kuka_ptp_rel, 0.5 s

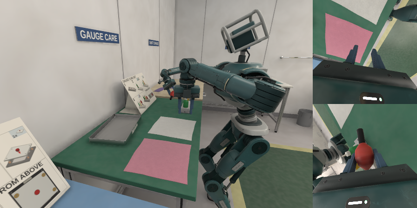R joints 97 52 -104 84 -48 92 -27, 432 -235 969, -43 45 -78, 68 -42 -61, 48. L joints 114 76 -95 119 -76 102 -45, 360 331 1051, 1 -1 -100, -100 0 -1, 41. Torso joints 375. Base. Camera 398 1014 1324, 14 -93 -33, -99 -14 -1

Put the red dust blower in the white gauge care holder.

R: PTP_REL {A1 1.86, A2 6.05, A3 -2.12, A4 4.95, A5 2.47, A6 -0.22, A7 19.25}
R: GRIP(37.7)
